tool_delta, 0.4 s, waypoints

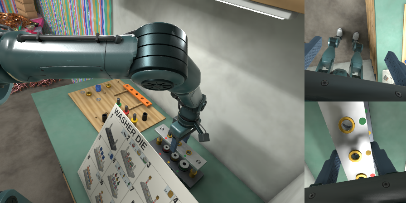R 165 532 435, 0 100 0, -75 0 -66, 52. L -594 199 630, 0 100 0, 96 0 27, 110. Base. Camera 637, 8 62 78, 99 -12 0

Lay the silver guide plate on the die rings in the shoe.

R499500502500500500490 L500499500 B500500500
